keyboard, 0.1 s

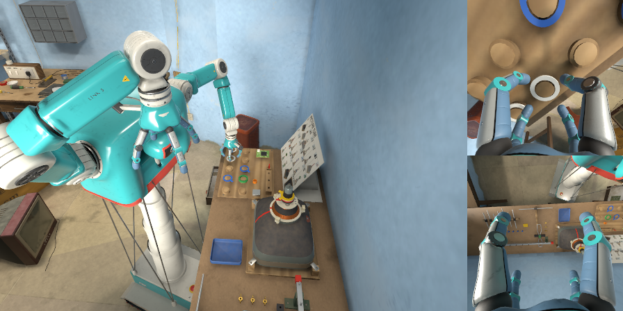R -151 388 492, 0 100 0, 80 -1 60, 126, tips 0 -73 123, 72 0 123, 0 72 123, -72 0 123. L -27 1040 1275, -2 100 0, -11 0 -99, 64, tips 0 39 123, 39 0 123, 0 -39 123, -39 0 123. Base. Camera 1806, -1 63 77, 100 1 0

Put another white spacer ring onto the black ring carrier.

L> f6
